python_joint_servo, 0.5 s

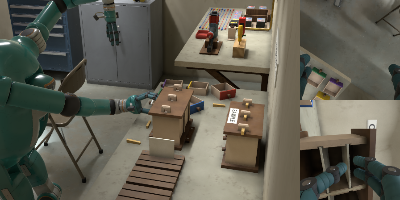R joints 80 -10 -94 41 -24 -89 116, 616 114 107, 96 -19 22, -22 4 97, 10, tips 0 -14 145, 12 13 147, -12 13 146. L joints 109 108 -82 103 111 -103 -46, 352 465 284, 0 0 -100, -41 91 0, 126, tips 0 75 145, 12 -74 147, -12 -74 147. Torso joints 479. Base. Camera 763 -1442 885, -10 89 -44, 99 11 -2
right.servo_j([1.394, -0.178, -1.636, 0.721, -0.427, -1.553, 2.029])
right.gripper.move(0.010)
right.move_thumb(0.000, -0.014, 0.145)
right.move_index(0.012, 0.013, 0.147)
right.move_middle(-0.012, 0.013, 0.146)
left.servo_j([1.909, 1.882, -1.422, 1.796, 1.940, -1.798, -0.795])
left.gripper.move(0.126)
left.move_thumb(0.000, 0.075, 0.145)
left.move_index(0.012, -0.074, 0.147)
left.move_middle(-0.012, -0.074, 0.147)
torso.move(0.479)
base.move(0.000, 0.000, 0.000)

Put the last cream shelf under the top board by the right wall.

right.servo_j([1.407, -0.159, -1.662, 0.789, -0.398, -1.605, 2.024])
right.gripper.move(0.013)
right.move_thumb(0.000, -0.016, 0.146)
right.move_index(0.012, 0.014, 0.147)
right.move_middle(-0.012, 0.015, 0.146)
left.servo_j([1.910, 1.882, -1.422, 1.796, 1.940, -1.799, -0.795])
